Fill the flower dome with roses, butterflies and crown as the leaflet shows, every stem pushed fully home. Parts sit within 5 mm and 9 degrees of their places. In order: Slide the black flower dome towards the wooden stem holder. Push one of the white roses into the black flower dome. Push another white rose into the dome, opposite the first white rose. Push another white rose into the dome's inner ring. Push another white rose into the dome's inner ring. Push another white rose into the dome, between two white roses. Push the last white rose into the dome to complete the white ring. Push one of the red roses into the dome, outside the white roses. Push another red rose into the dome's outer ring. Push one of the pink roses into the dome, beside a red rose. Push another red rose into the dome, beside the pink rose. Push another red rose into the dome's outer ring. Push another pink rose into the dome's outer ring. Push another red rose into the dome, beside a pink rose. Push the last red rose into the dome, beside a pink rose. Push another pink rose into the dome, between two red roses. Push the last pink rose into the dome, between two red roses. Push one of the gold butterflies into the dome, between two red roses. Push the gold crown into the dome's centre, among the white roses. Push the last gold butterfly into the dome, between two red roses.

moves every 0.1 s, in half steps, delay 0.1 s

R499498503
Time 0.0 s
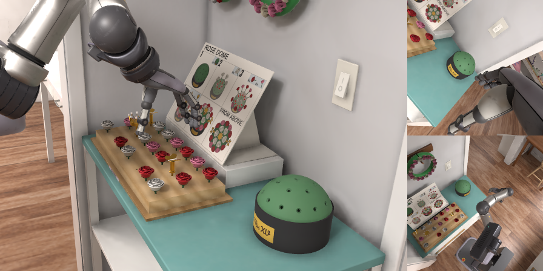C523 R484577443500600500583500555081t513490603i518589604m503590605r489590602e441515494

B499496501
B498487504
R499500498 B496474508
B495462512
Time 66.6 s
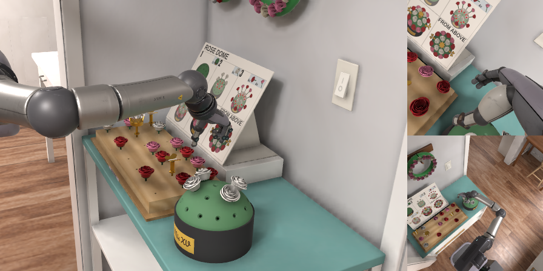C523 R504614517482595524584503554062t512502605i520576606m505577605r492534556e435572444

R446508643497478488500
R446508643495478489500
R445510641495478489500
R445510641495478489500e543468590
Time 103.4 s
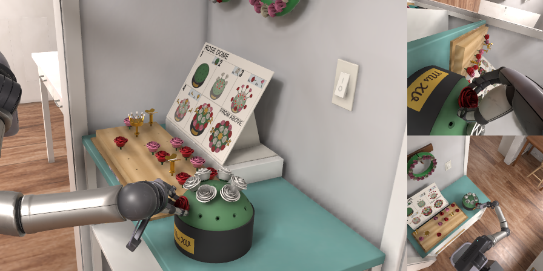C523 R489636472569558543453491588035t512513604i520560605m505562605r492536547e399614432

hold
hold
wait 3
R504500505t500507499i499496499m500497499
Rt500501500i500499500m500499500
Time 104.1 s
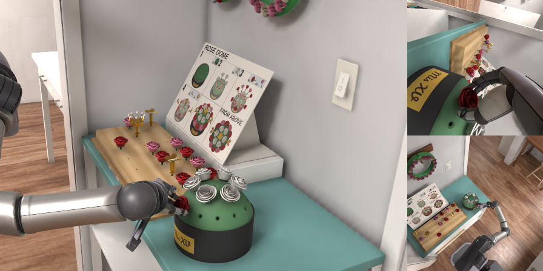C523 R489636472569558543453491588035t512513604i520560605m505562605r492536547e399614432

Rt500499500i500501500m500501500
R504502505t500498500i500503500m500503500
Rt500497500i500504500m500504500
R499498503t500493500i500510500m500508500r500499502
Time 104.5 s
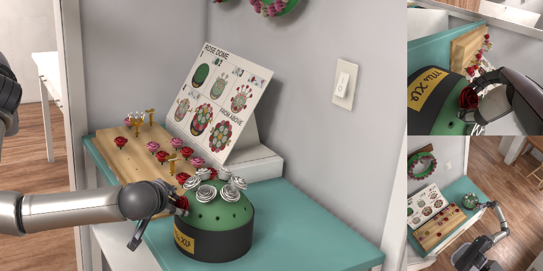C523 R489636472569558543453491588039t512511604i520562605m505563605r492536547e399614432

R481482490t500490500i500513500m500512500r500499504
R462464485500502504500t500493500r500499504
R453448512494504517500r500499505
R455442555489506531500r500499504
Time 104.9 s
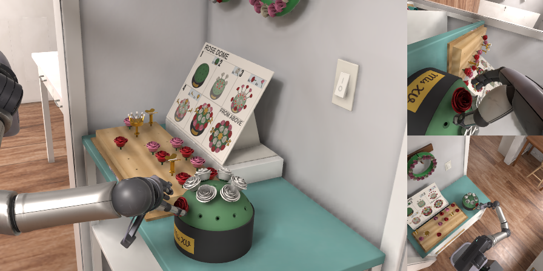C523 R486632471568560542454490588061t512502604i520575605m505575605r492535551e396614432

R475450603485506538500r500499503
R493466632485506538500r500500502
R508478648486508536500
R514486652487508531500
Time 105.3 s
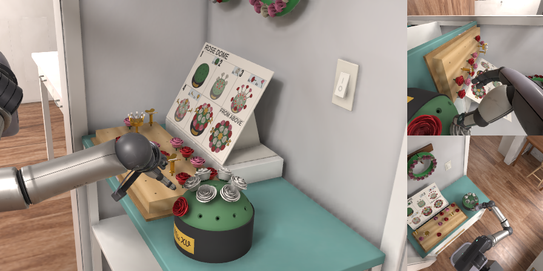C523 R481625485556575535459489590062t512501604i520576605m505576605r492534555e399605428

R517488653487508531500
R517492653488506529500
R518494652488508529500
R520496651487508527500
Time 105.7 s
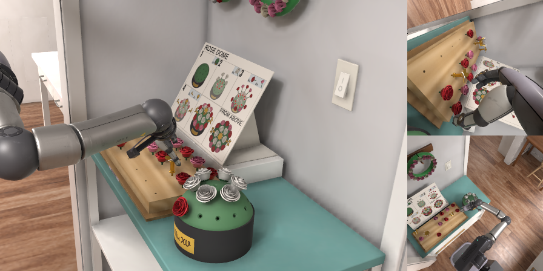C523 R484623515539589525466489593062t512501604i520576605m505576605r492534555e420587432

R524498650485508528500
R525502652485508528500
R525506652485510528500
R522512651486510529500
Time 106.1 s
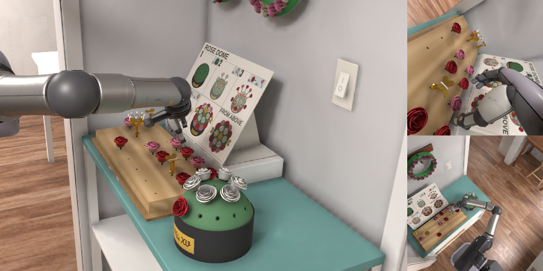C523 R487624538525595515472492596062t512501604i520576605m505576605r492534555e442567453

R522526644484512530500
R520544630484510530500
R515560591486508523500
R508564551491506515500
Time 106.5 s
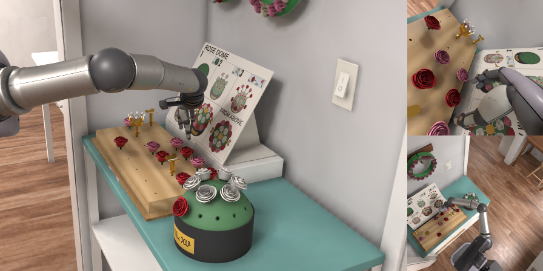C523 R491630566504600503479498598062t512501604i520576605m505576605r492534555e454563482

R503544518
R500520504
hold
hold
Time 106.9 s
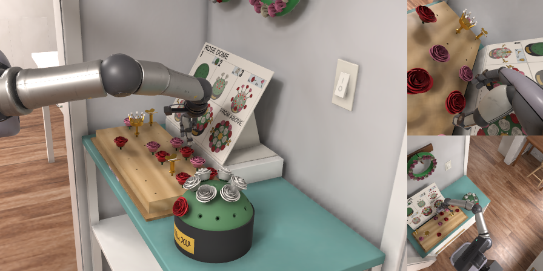C523 R492638570500600500481500598062t512501604i520576605m505576605r492534555e456569492

hold
R497522499t500505500i500496500m500496500
R495544498t500506500i500495500m500495500
R494548496i500495500m500495500
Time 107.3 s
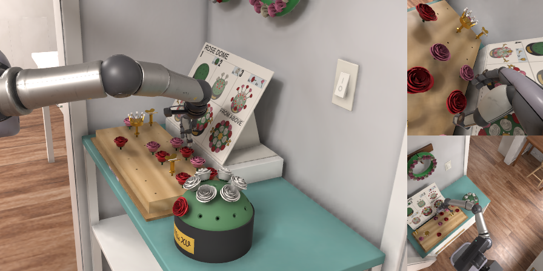C523 R492640570500600500482500598058t512504604i520574605m505574605r492534555e456569493

R497534499500498500500t500505500i500495500m500495500
R498516501t500505500i500495500m500495500
Rt500505500i500495500m500495500
Rt500505500i500495500m500495500
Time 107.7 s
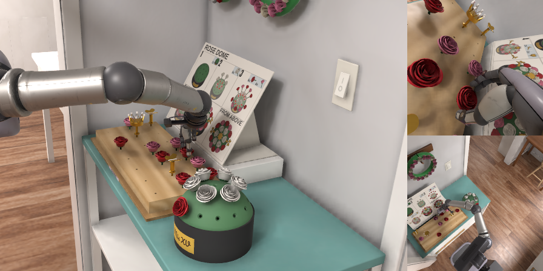C523 R492646569500600500481500598045t512510604i520568605m505568605r492534555e457573493

Rt500504500i500495500m500495500
Rt500504500i500495500m500495500
Rt500499500i500499500m500496500
Rt501501500i500499500m500500501
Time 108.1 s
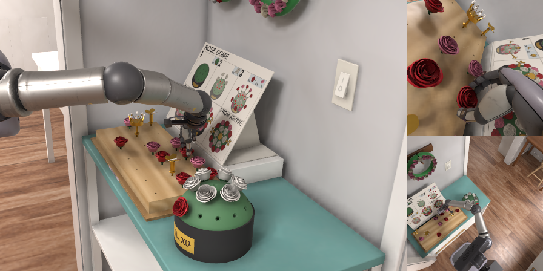C523 R492646569500600500481500598038t512513604i520563605m505563605r492534555e457573493

Rt501507499i499497499m500499499r500500499
R497488499t501512499i499495499m500497499r500500497
R497472499
R498450501i500494499m500495499
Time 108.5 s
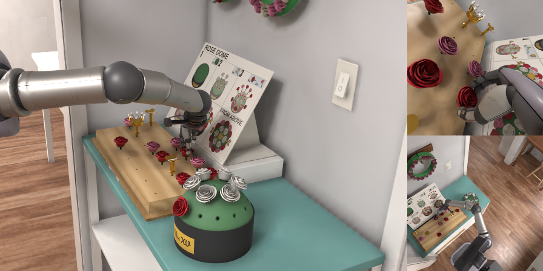C523 R491645569500600500481500598036t513514604i520563605m505563605r492534553e457573493

R496430502t500510498r500500498
R496420502r500500498
R496420502t500511498r500500498
R498444501i499494499r500500498
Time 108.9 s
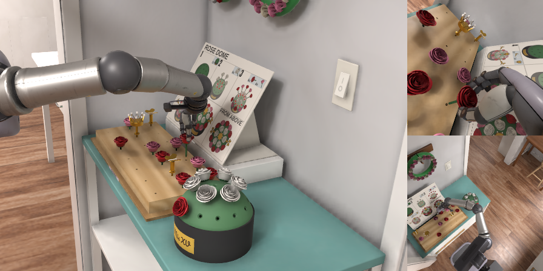C523 R491635569500600500481500598036t512514604i520563605m505562605r492534551e456567492

Rr500500498
Rt501511498i499493499r500500498
hold
hold
Rr500501499
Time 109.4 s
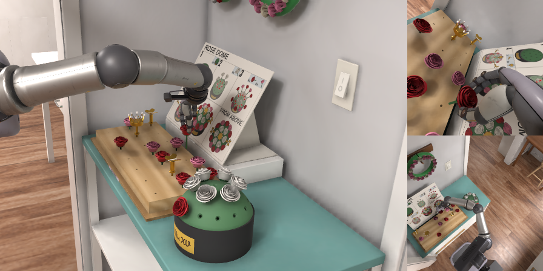C523 R492628569500600500481500598036t512514604i520562605m505562605r492534548e455564491

hold
R496498502
hold
R496498500t502512498r499501499
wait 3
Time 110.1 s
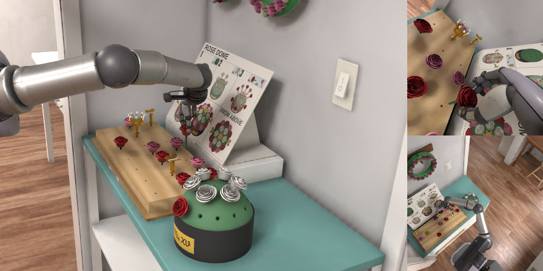C523 R491628569500600500481500598036t512514604i520563605m505562605r491536547e455564491

R499468498493502499500
R503440490482506499500
R512432467464510495500e482448520
R524448441448514493500
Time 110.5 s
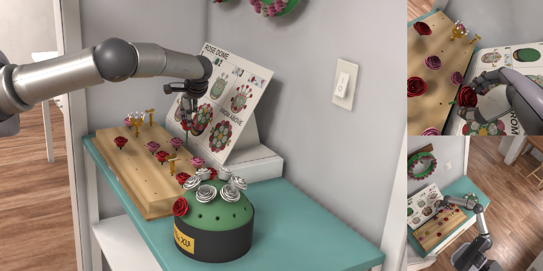C523 R492622568500600493483507598036t512514604i520563605m505562605r491536547e454560492

R535472417438516491500
R543492403435518488500
R546508395434518486500
R544518390433516484500
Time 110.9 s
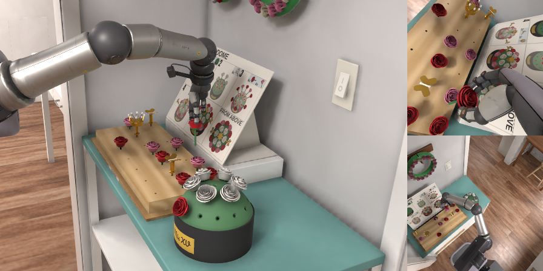C523 R499617551503590457494543590036t512514604i520563605m505562605r491536547e451553497

R540530387435514483500
R535540384439512484500
R525546397454508486500
R514546417468504491500
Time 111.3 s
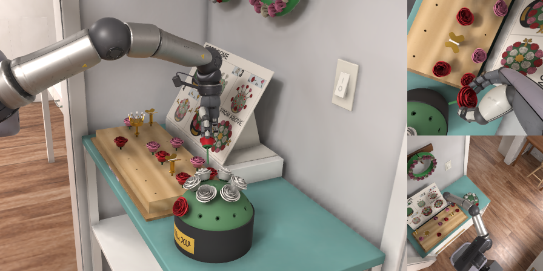C523 R506622530506567426507574567036t512514604i520563605m505562605r491536547e450552503

R505532448
R499516477
hold
hold
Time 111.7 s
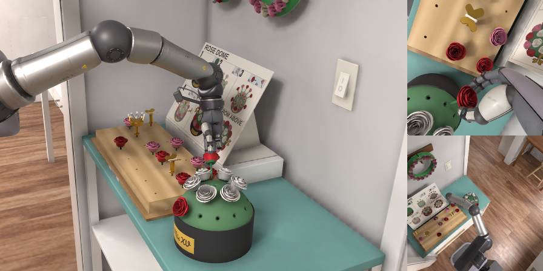C523 R508628521506559420509580560036t512514604i520563605m505562605r491536547e451553502

hold
hold
R497500497e503504492
R497502493
R496506491
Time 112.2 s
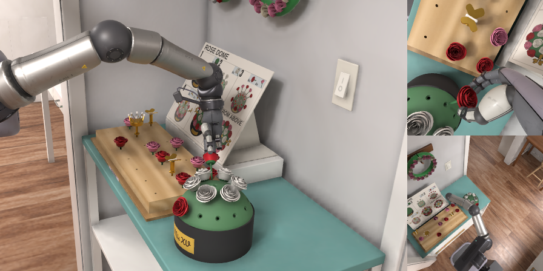C523 R508628521507559420509580560036t512514604i520563605m505562605r491536547e451553502

R498506490
R498506490
R498506490
R498506490
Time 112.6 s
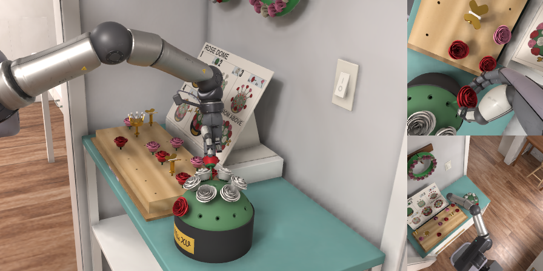C523 R507629519506559420509580560036t512514604i520563605m505562605r491536547e451553500

R498506490
R498506490
R498504490
R498504490
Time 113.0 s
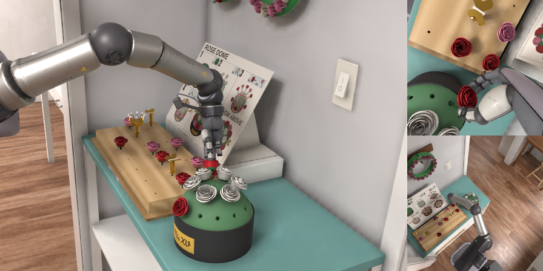C523 R508631516506559420509580560036t512514604i520563605m505562605r491536547e451554499

R498504490
R498506490
R498506490
R498506490
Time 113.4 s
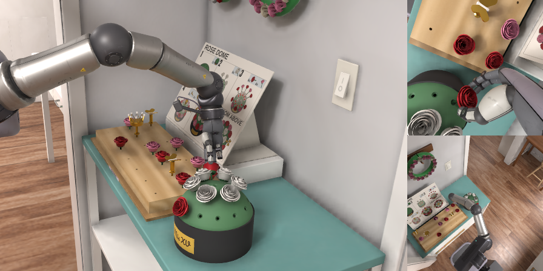C523 R508632514507559420509580560036t512514604i520563605m505562605r491536547e451554498

R498506490
R496506491
R498506490
R499506492499500498500
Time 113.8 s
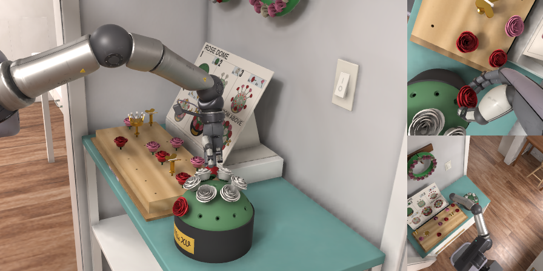C523 R508633513506559420509580560036t512514604i520563605m505562605r491536547e452554496

R498506490
R498506490
R498506490t500511498m500494498
R498506490
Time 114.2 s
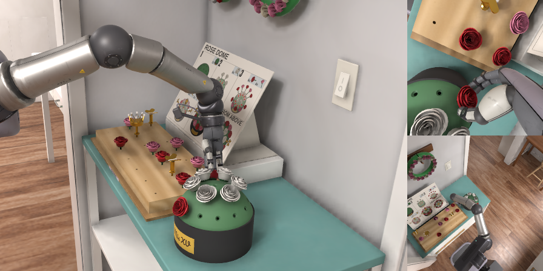C523 R508635510507559420510580559036t512514604i520563605m505562605r491536547e452554496

R498506490
hold
hold
hold
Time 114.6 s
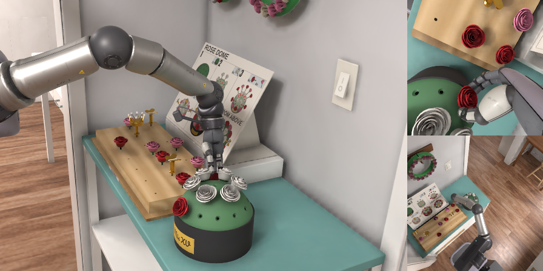C523 R508636509507559420510580560035t512514604i520562605m505562605r491536547e452555495

R498502494
R498506490
hold
hold
R498506490t502511499i499495500m500496500
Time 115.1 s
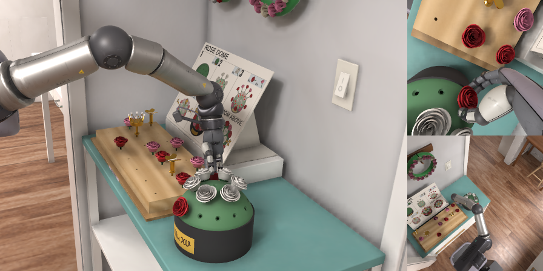C523 R508636509507559420510580560035t511513604i520562605m505561604r491536547e452555494

R497506488t501505500i500498500m500498500
Rt500499500i500501500m500501500
Rt500499500i500502500m500502500
Rt500497500i500503500m500503500
R499494503t500494500i500508500m500507500r500499502
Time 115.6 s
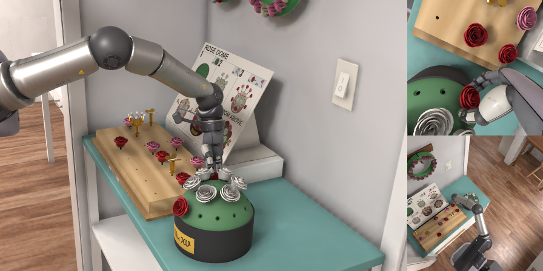C523 R508637507507559419510580559038t511512604i520563605m505562605r491536547e452555494

R496478528501500502500t501490500i500513500m500513500r500499504
R492462555502496506500r500500505
R480450579512486519500r500499505
R468448593520474533500t501498500r501499504
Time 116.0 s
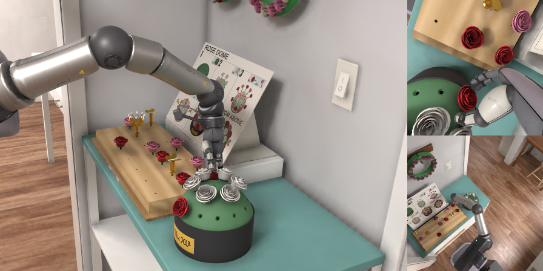C523 R508635511506560420508580560058t512504604i520575605m505574605r491535550e452554496

R455456596527466541500r501499503
R447466593531460544500
R439474589532456543500r500500501
R436480588532454541500r500500501
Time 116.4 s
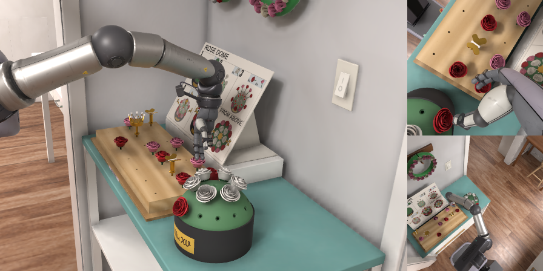C523 R501627528506572431479568570062t512502604i520576605m505576605r492534554e452555499

R434484587530452537500e507524517
R431488586531452535500
R431492584532450532500
R430494582532448530500
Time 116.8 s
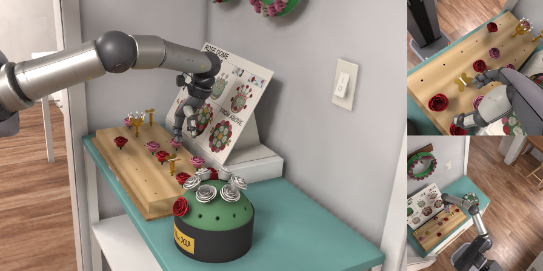C523 R491625543505584446447548570062t513502604i520576605m505576605r492534555e453559502

R432496582532446526500
R433500579533446523500
R434506576534444521500
R438512570534444519500
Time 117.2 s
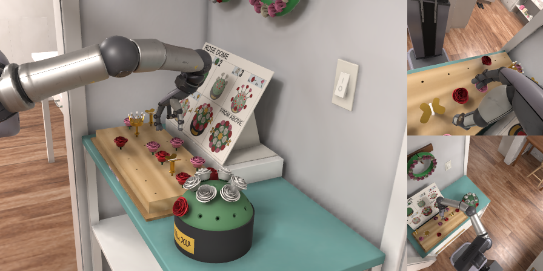C523 R478624560503595469417520552062t513502604i520576605m505576605r492534555e453563508

R444526564534442514500
R451540554532444511500
R464558538526456507500
R479566522519468503500
